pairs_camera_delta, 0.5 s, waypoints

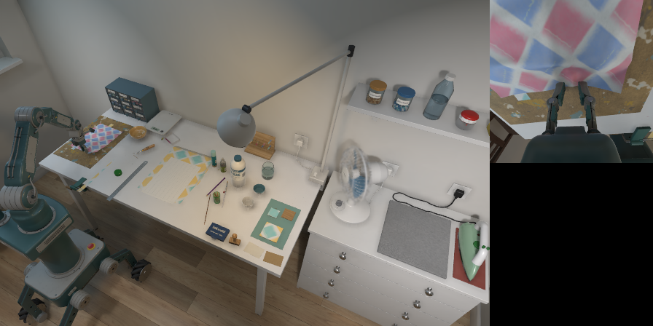R -982 -78 2013, 0 69 72, 84 39 -37, 22. Base. Camera 1404, 0 -70 -72

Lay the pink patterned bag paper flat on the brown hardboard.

position x=+0 y=+3 z=+1 rotation rx=-0.1 ry=+0.0 rz=+0.1 grip=+10
